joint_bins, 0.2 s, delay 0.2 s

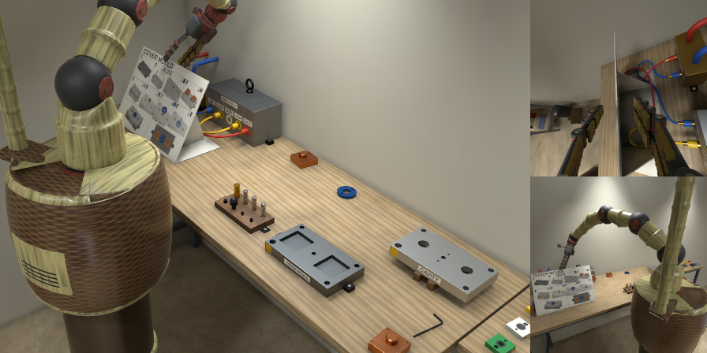R joints -7 54 14 53 41 74 110, 750 264 273, -23 60 -76, 80 -33 -50, 60. Torso joints 415. Base. Camera -915 -958 1058, 76 39 -53, 47 -88 2

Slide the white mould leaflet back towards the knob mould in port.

119 126 122 122 97 138 124 116 128 128 128 128
